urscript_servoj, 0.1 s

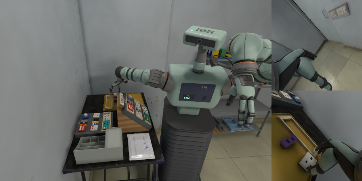R joints -48 71 -102 66 88 98 31, -336 -605 60, 1 0 -100, 30 -95 0, 55, tips 12 6 104, 17 73 105, 3 73 105. L joints 135 39 -83 74 127 -105 97, 533 -7 502, 0 0 -100, -100 0 0, 81, tips 13 10 103, 18 -89 104, 3 -90 105. Torso joints 221. Base. Camera 956 -258 783, -88 -10 -47, -12 99 1
servoj([-0.8296, 1.2453, -1.7798, 1.1451, 1.5415, 1.7158, 0.5360]) # right
rq_move(82) # right
set_thumb([0.012, 0.006, 0.104]) # right
set_index([0.017, 0.073, 0.105]) # right
set_middle([0.003, 0.073, 0.105]) # right
servoj([2.3610, 0.6884, -1.4403, 1.2875, 2.2199, -1.8302, 1.6932]) # left
rq_move(0) # left
set_thumb([0.013, 0.010, 0.103]) # left
set_index([0.018, -0.089, 0.104]) # left
set_middle([0.003, -0.090, 0.105]) # left
set_torso([0.221])
set_base([0.000, 0.000, 0.0000])

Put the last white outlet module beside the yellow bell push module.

servoj([-0.8086, 1.2201, -1.7808, 1.1267, 1.5711, 1.6837, 0.5482]) # right
rq_move(81) # right
servoj([2.3696, 0.6874, -1.4391, 1.2799, 2.2266, -1.8377, 1.6918]) # left
set_torso([0.218])
